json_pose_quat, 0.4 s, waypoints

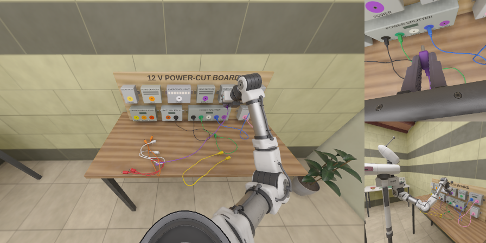R 839 -210 1067, 59 5 -81, 6 -100 -2, 13. Base. Camera 255 5 1434, 76 4 -65, 6 -100 0
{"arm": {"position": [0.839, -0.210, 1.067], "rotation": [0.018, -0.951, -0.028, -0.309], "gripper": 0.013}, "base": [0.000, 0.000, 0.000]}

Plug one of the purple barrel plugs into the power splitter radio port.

{"arm": {"position": [0.887, -0.254, 0.927], "rotation": [0.015, -0.953, -0.029, -0.302], "gripper": 0.000}}
